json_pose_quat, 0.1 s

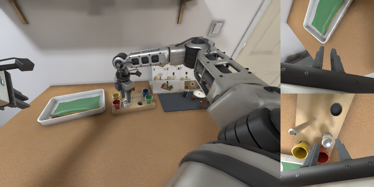R 486 -217 87, 0 0 -100, -99 -14 0, 42. L 522 135 221, 50 0 -87, -87 0 -50, 18. Base. Head -35 38. Camera 110 -50 433, 64 -46 -61, -58 -81 0
{"right": {"position": [0.486, -0.217, 0.087], "rotation": [0.001, -0.755, 0.656, -0.002], "gripper": 0.042}, "left": {"position": [0.522, 0.135, 0.221], "rotation": [0.182, -0.683, 0.683, -0.183], "gripper": 0.018}, "base": [0.000, 0.000, 0.000], "head": [-0.619, 0.658]}

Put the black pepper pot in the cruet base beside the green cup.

{"right": {"position": [0.486, -0.217, 0.102]}, "base": [0.000, 0.000, 0.001]}
